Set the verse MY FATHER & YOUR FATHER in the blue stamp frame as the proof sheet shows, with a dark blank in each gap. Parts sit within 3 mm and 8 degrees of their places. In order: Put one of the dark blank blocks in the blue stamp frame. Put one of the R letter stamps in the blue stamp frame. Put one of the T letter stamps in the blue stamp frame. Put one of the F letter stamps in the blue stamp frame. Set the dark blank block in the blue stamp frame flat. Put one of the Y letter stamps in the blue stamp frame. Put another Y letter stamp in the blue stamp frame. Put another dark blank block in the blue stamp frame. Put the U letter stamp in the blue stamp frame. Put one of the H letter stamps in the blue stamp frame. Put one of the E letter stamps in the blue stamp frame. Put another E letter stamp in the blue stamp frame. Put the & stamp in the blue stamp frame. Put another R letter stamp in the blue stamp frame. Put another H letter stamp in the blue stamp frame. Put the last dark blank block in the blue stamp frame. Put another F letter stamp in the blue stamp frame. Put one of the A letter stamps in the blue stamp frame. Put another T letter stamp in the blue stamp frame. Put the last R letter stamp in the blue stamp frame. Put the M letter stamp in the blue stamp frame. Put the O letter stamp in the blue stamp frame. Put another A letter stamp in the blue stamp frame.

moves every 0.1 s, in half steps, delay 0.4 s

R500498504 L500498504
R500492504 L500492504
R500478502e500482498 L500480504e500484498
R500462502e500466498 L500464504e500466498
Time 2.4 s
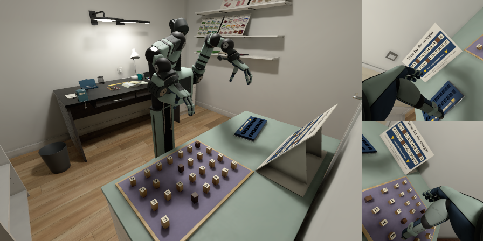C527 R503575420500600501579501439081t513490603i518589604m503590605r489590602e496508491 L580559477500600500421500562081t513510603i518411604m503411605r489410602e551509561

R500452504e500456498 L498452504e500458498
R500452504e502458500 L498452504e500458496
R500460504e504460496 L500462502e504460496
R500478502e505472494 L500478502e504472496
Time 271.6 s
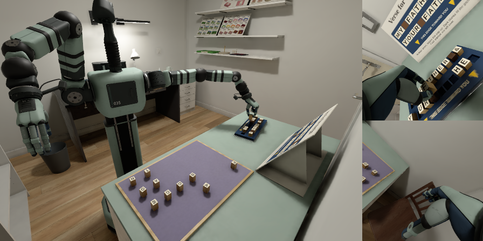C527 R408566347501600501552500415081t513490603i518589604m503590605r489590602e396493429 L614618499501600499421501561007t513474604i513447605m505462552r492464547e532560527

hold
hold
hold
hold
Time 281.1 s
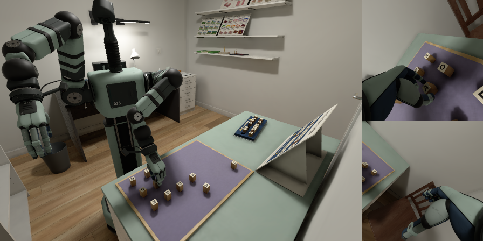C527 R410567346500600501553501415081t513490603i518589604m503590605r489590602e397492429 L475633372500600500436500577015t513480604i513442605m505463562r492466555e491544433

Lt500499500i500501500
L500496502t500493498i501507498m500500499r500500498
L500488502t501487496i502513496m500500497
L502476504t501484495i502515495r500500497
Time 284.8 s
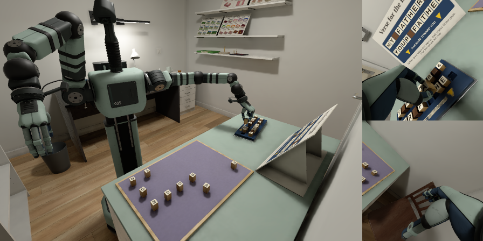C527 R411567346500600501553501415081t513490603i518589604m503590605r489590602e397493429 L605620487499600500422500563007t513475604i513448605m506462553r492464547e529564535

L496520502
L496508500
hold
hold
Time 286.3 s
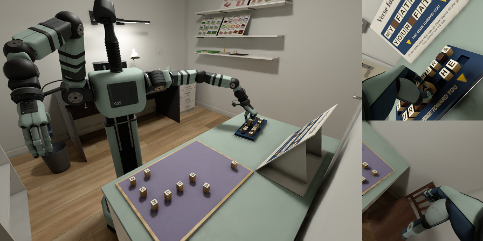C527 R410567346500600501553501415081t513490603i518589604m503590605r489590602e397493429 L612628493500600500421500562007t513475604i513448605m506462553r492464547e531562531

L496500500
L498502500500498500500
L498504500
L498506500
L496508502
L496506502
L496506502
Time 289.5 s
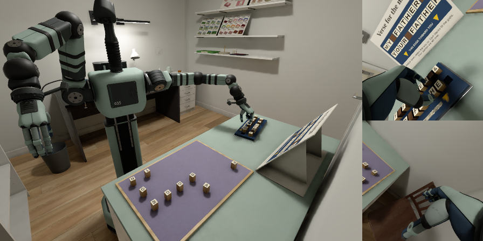C527 R410567346500600501553501415081t513490603i518589604m503590605r489590602e397493429 L599621479500600500422500563020t513483604i513438605m506463561r492466554e528566536

L401498414500506500500
L401496416500504500500
L397498418500504500500
L396498422500504500500e523438422
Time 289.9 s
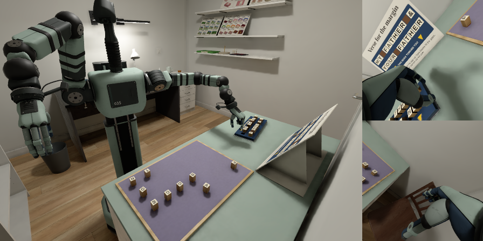C527 R410567346500600501553501415081t513490603i518589604m503590605r489590602e397493429 L578621460500600500424500565020t513484604i513438605m506463562r492466555e528566536

L394496424498504502500
L392496423498504502500
L392496425500504500500
L389498427500504500500
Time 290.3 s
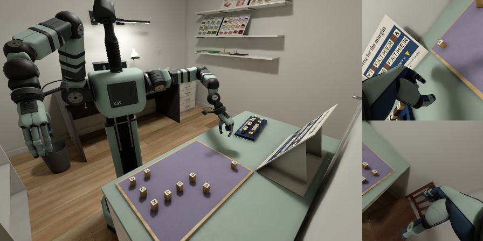C527 R410567346500600501553501415081t513490603i518589604m503590605r489590602e397493429 L557621442501600501426500568020t513484604i513438605m506463562r492466555e533555526

L387496429498504500500e477456361
L387496431498504500500e465468361
L387498435500504500500
L384498437500504500500
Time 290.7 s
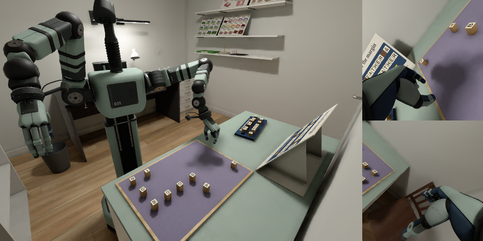C527 R410567346500600501553501415081t513490603i518589604m503590605r489590602e397493429 L535621426500600501429500570020t513484604i513438605m506463562r492466555e535542504

L384496437498504500500
L380496438498506500500
L382498442e394478402
L382498442500504500500e387482413
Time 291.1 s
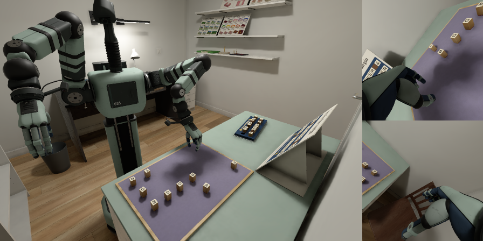C527 R410567346500600501553501415081t513490603i518589604m503590605r489590602e397493429 L511621412500600501431500572020t513484604i513438605m506463562r492466555e528533474

L389498447500504500500e385484431
L398498454500504500500e401492449
L421500465e426502463
L442500475498502500500
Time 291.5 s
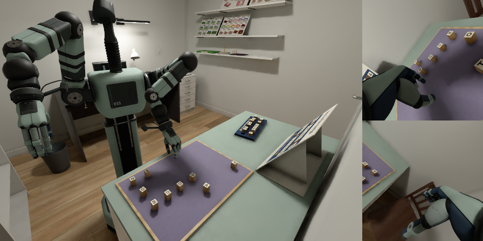C527 R410567346500600501553501415081t513490603i518589604m503590605r489590602e397493429 L487621399500600500433500574020t513484604i513438605m506463562r492466555e508528450

L464500484498502502500
L481500492500502502500
L492500497
hold
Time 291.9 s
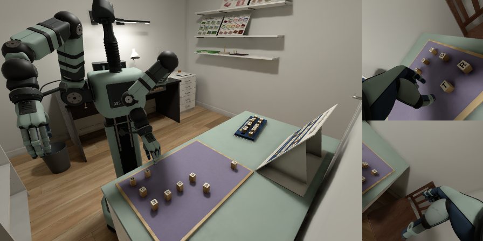C527 R410567346500600501553501415081t513490603i518589604m503590605r489590602e397493429 L467621390500600500435500576020t513484604i513438605m506463562r492466555e487527438

hold
hold
hold
hold
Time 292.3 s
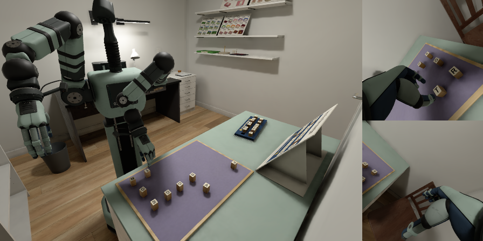C527 R410567346500600501553501415081t513490603i518589604m503590605r489590602e397492429 L463621388500600500436500577020t513484604i513438605m506463562r492466555e483528436

L504500504
L506500505
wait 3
L500514502
L498530500500502500500t500498500i500501500
L498542500t500497500i500503500
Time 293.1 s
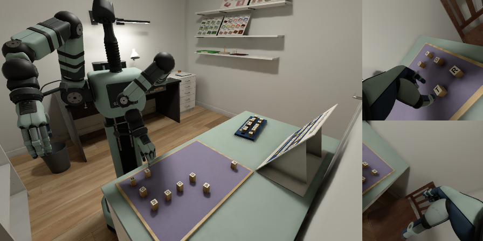C527 R410567346500600501553501415081t513490603i518589604m503590605r489590602e397492429 L464621388500600500436500577020t513484604i513438605m506463562r492466555e483528436

L498546500t501492499i501507499m500500498r500500498
L498540502t500498500i500501500m500500501r500500501
L500530502t500498500i500501500m500500501r500500501
L500516502t500494499i500506499m500500499r500500499
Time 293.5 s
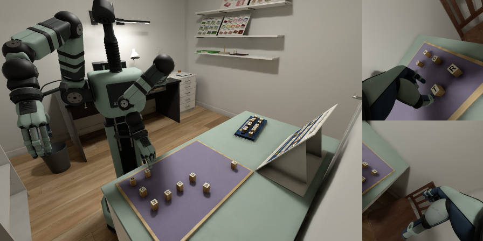C527 R410567346500600501553501415081t513490603i518589604m503590605r489590602e397492429 L464625387500600500436500577019t513483604i513439605m506463562r492466555e483530435

L500506502t499499500i499501500m499500500r499500500
Lt499497501i499502501m500500501r500500501
Lt499500500i500500501m500500501r500500501
Lt501492498i502509498m500500499r500500499
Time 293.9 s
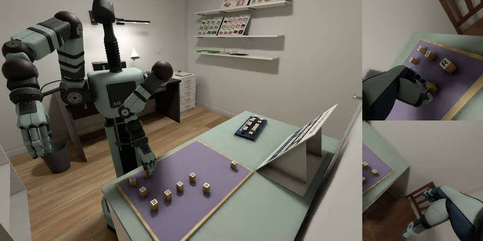C527 R410567346500600501553501415081t513490603i518589604m503590605r489590602e397492429 L463633387500600501436499577013t513478604i513442605m506463562r492466555e481536432

Lt502484495i503516495m500500497r500500497
L502496502t501483495i502517494
L502488502t502484495i502515495m500500497r500500498
L502474504m500500497r500500498
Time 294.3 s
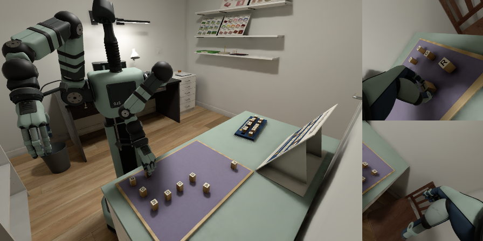C527 R410567346500600501553501415081t513490603i518589604m503590605r489590602e397492429 L463634387500600500436500577009t512476604i513444606m505464562r492466556e481536432

L507456507r500500498
L519444512m500500497r500500498
L547446525500498500500e548462536
L578456539500496500500m500500498r500500498e573466548
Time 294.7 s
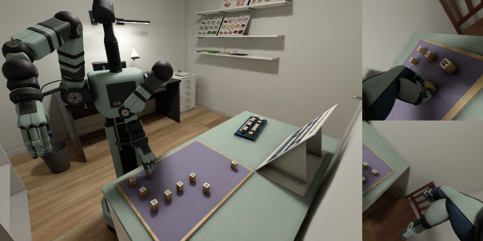C527 R410567346500600501553501415081t513490603i518589604m503590605r489590602e397492429 L463632387500600500436499577006t512474604i513446605m505463558r492466552e481536432

L603474550500496500500e590476558
L618490558500496500500m500499498r500499498e599486569
L624498562500494500500e602496580
L620500564e599504590
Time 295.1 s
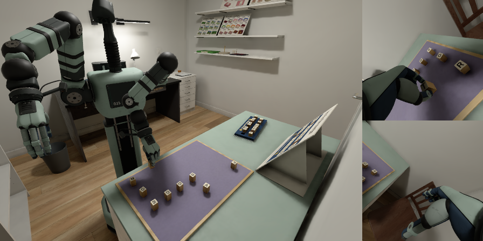C527 R410567346500600501553501415081t513490603i518589604m503590605r489590602e397492429 L470622391500600500436500577006t513473604i514446605m505463555r492466550e487528437

L619498566500494500500e595510603
L619500568502494500500r500499499
L619500570502494500500
L617500570500496500500
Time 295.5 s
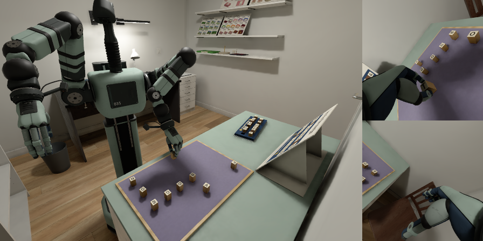C527 R410567346500600501553501415081t513490603i518589604m503590605r489590602e397493429 L495620402500600500433500574007t513473604i514446605m505462553r492465548e507524452

L615500573500496500500
L612500575500494500500e539552639
L612498579500494500500e525562638
L610498581500494500500e510566626
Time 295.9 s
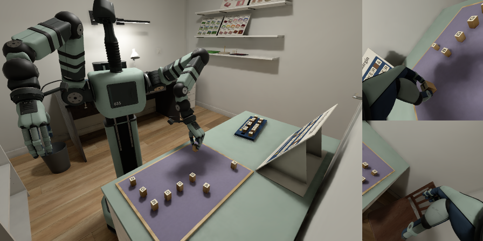C527 R410567346500600501553501415081t513490603i518589604m503590605r489590602e397493429 L517620414500600500431499572007t513473604i514446605m505462553r492464547e525527476

L606498580500496498500e500576611
L603500582500496498500
L601500584500496500500
L603500588502496500500
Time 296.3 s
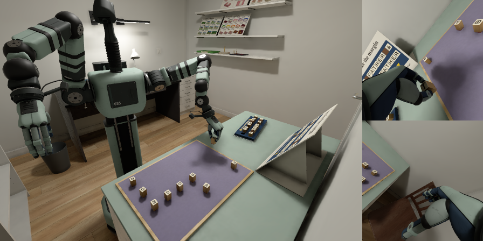C527 R410567346500600501553501415081t513490603i518589604m503590605r489590602e397493429 L542620430499600500428500569007t513473604i514446605m505462553r492464547e533537506

L599500590502496500500e481578544
L596500593502494498500e482554532
L596500595500494498500t503485495i501515495
L596498595500494498500
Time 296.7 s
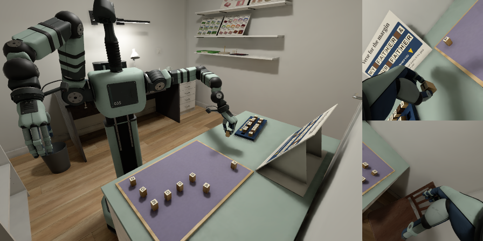C527 R410567346500600501553501415081t513490603i518589604m503590605r489590602e397492429 L568620449499600499425500566007t513473604i514446605m505462553r492464547e531555529

L591496589
L581500582502496500500
L567504568
L549510550500496498500
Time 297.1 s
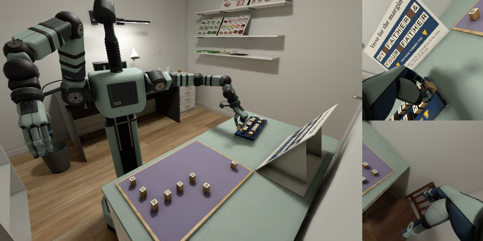C527 R410567346500600501553501415081t513490603i518589604m503590605r489590602e397493429 L589620469499600499423500563007t513474604i513446605m505462553r492464547e528569536

L527524531
L510536515
L500532504
L498522502
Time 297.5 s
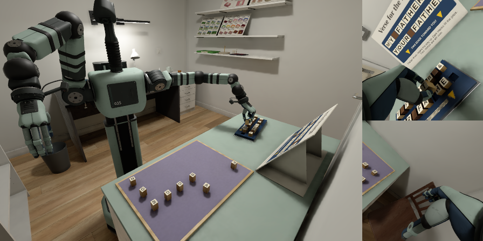C527 R411567346500600501553501415081t513490603i518589604m503590605r489590602e397493429 L606621485499600500421499562007t514474604i513446605m505462553r492464547e529565534

L496508500
hold
hold
hold
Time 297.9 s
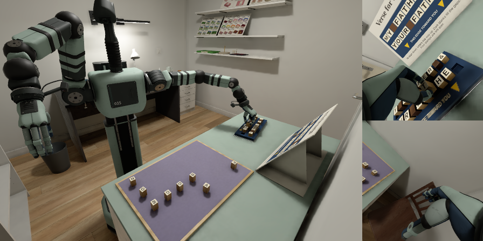C527 R410567346500600501553501415081t513490603i518589604m503590605r489590602e397493429 L609628488500600500421500561007t514474604i513446605m505462553r492464547e530563533

hold
Lt500484495
hold
L492496499
hold
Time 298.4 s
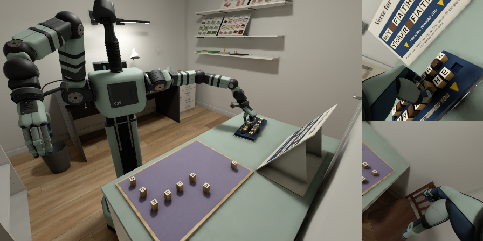C527 R410567346500600501553501415081t513490603i518589604m503590605r489590602e397493429 L609629488500600500420500561007t514474604i513446605m505462553r492464547e530563533

hold
hold
hold
hold
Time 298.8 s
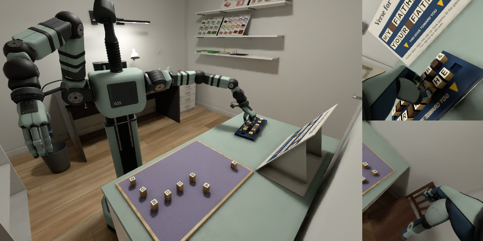C527 R410567346500600501553501415081t513490603i518589604m503590605r489590602e397493429 L608629488500600500421500561006t513473604i513446605m505462553r492464547e530563533

hold
L498498502
L498502504500502500500
L498506504
L496508502
L496506500
L496506500
L496506502
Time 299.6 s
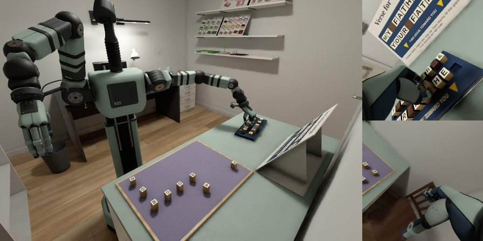C527 R410567346500600501553501415081t513490603i518589604m503590605r489590602e397493429 L608629488500600500421500561006t513473604i513446605m505462553r492464547e530563533

L496508502
L498506502
L496506502
L496504502
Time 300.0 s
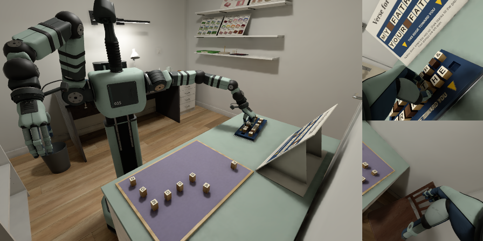C527 R410567346500600501553501415081t513490603i518589604m503590605r489590602e397493429 L608631488500600500421500561006t513473604i513446605m505462553r492464547e530563532

hold
hold
hold
hold
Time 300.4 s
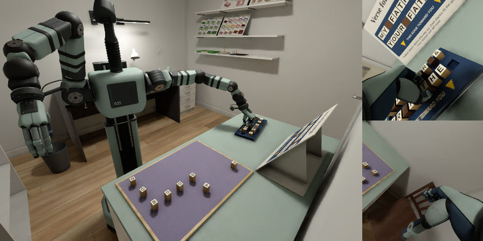C527 R410567346500600501553501415081t513490603i518589604m503590605r489590602e397493429 L608633488500600500421500561006t513473604i513446605m505462553r492464547e530563532

L498500502t500492498i501508498
Lt499500500i500501500
Lt500501500i500499500
Li500499500
Li500499500
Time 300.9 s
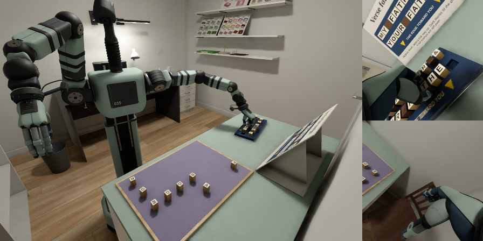C527 R410567346500600501553501415081t513490603i518589604m503590605r489590602e397493429 L608633488500600500421500561006t513473604i513446605m505462553r492464547e530563532

L496492500t500501500i500499500
L496482500t500503500i500496500
L494470499t500504500
L487458492i500498500m500500502r500501502
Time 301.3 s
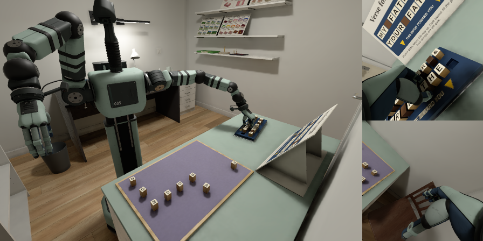C527 R411567346500600501553501415081t513490603i518589604m503590605r489590602e397493429 L608634488500600500421500561009t513475604i513444605m505462553r492464547e530563532

L476448481m500500505r500501504
L456452461500504500500t500504500i500497500m500501506r500502505
L434464440502506500500t500504500m500501506r500501505
L416478422502506500500r500500504
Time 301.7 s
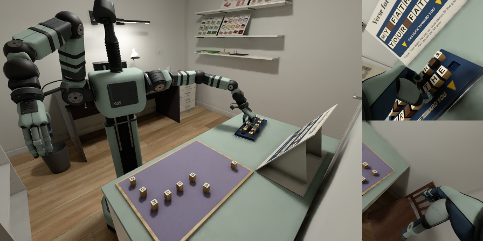C527 R410567346500600501553501415081t513490603i518589604m503590605r489590602e397493429 L608630488500600500421500561014t513478604i513441605m505462553r492464547e530564533

L403488411500506500500t500502500m500500503r500500503
L400496408500506500500
L398498408500506500500
L397498410500506500500
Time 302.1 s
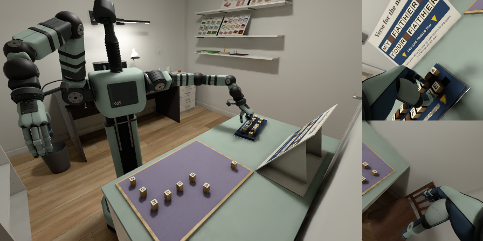C527 R410567346500600501553501415081t513490603i518589604m503590605r489590602e397493429 L598622478500600500423500563019t513482604i513438605m505464560r492466553e528568536

L397496412498506500500
L395496414498506500500
L395496414500506502500
L393498415500506502500
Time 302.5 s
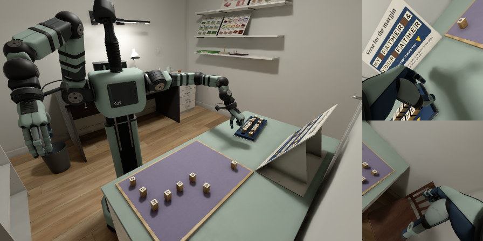C527 R410567346500600501553501415081t513490603i518589604m503590605r489590602e397493429 L577621458500600501425500567020t512483604i513438605m505464562r492466555e528566535

L391498415500506500500
L390498419498506500500
L388496421498506500500
L386496423498508500500
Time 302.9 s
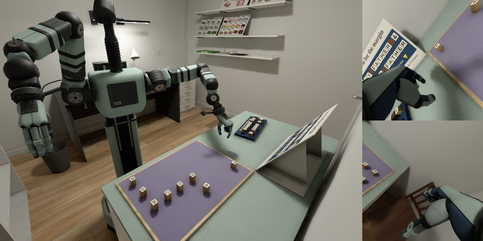C527 R410567346500600501553501415081t513490603i518589604m503590605r489590602e397493429 L555621439500600501428500570020t512483604i513438605m505464562r492466555e533551523

L386496425e463464363
L383498426500506500500
L382498426500506500500
L383496430500506500500
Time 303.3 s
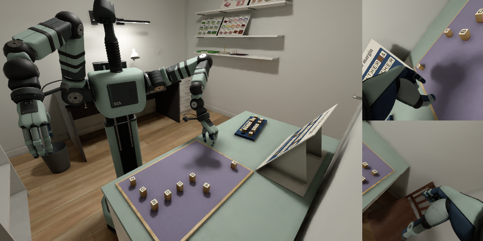C527 R410567346500600501553501415081t513490603i518589604m503590605r489590602e397493429 L532621422500600500432500573020t512483604i513438605m505464562r492466555e533535497

L379496432500506500500e420494390
L377496434498508500500
L380498436498506500500
L380498438500506500500
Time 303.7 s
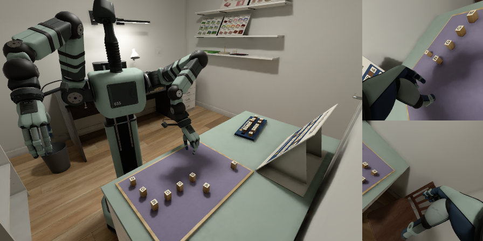C527 R410567346500600501553501415081t513490603i518589604m503590605r489590602e397493429 L511621408500600500435500576020t512483604i513438605m505464562r492466555e522528468

L378498440500506500500
L383498445498506500500
L391500447498506502500e414524456
L416500460e433524468
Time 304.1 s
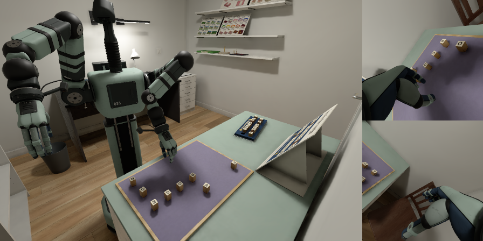C527 R410567346500600501553501415081t513490603i518589604m503590605r489590602e397493429 L482621392500600500439500579020t512483604i513438605m505464562r492466555e504527447

L435500471500504500500
L460500481
L479502492
L492500499
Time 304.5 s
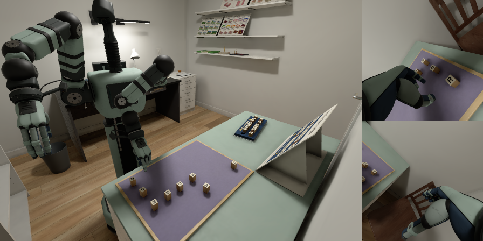C527 R410567346500600501553501415081t513490603i518589604m503590605r489590602e397493429 L458621380500600500442500582020t512483604i513438605m505464562r492466555e483530435

hold
L502498502
hold
hold
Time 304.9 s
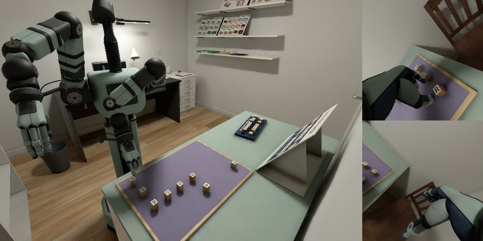C527 R410567346500600501553501415081t513490603i518589604m503590605r489590602e397493429 L450621376500600501443500582020t512483604i513438605m505464562r492466555e474533432

hold
hold
L506500505
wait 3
L500512502500502500500
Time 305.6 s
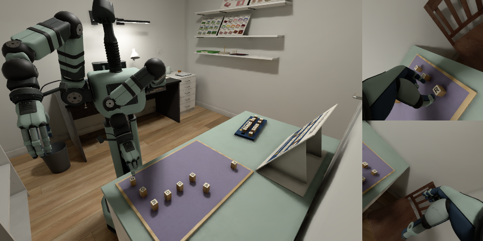C527 R410567346500600501553501415081t513490603i518589604m503590605r489590602e397493429 L450621376500600500444500583020t512483604i513438605m505464562r492466555e474533431

L498528500t500499500i500502500
L498542500t500496500i500504500
L500546500t500499500i500501500
L502538500t500498500i500502500
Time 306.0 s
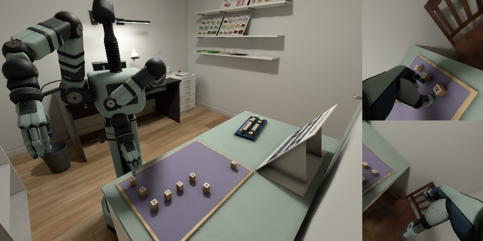C527 R410567346500600501553501415081t513490603i518589604m503590605r489590602e397492429 L451622376500600500444500583020t512483604i513438605m505464562r492466555e474533432

L500528502t501493499i501507499m500500499r500500499
L500516504t500498500i500503500m500500501r500500501
L502506502t500497500i500504500m500500501r500500501
L502500502t500498500i500503500
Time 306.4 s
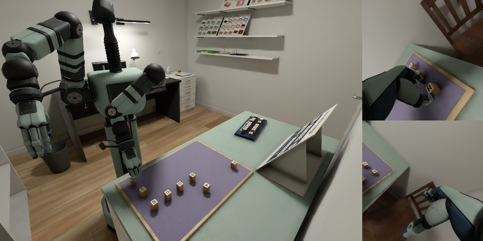C527 R410567346500600501553501415081t513490603i518589604m503590605r489590602e397493429 L451631376500600501444500583017t513481604i513440605m505464562r492466555e473538430

Lt500497500i500504500
Lt500497500
Li500503499m500500499r500500499
Lt500491498i501509497m500500498r500500498
